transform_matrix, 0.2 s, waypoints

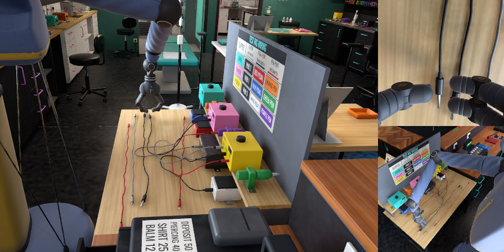R 639 61 845, -2 1 -100, -99 15 2, 19, tips 0 -22 159, 15 20 160, -15 20 160. Base. Camera 304 -1469 1501, 32 85 -43, 94 -33 5
matrix: -0.154 -0.988 -0.022 0.639 -0.988 0.154 0.006 0.061 -0.003 0.023 -1.000 0.845; gripper: 0.019; thumb: 0.000 -0.022 0.159; index: 0.015 0.020 0.160; middle: -0.015 0.020 0.160
base: 0.000 0.000 0.000

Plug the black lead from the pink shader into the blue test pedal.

matrix: -0.128 -0.991 -0.031 0.639 -0.992 0.128 0.003 0.057 0.001 0.032 -0.999 0.818; index: 0.015 0.019 0.160
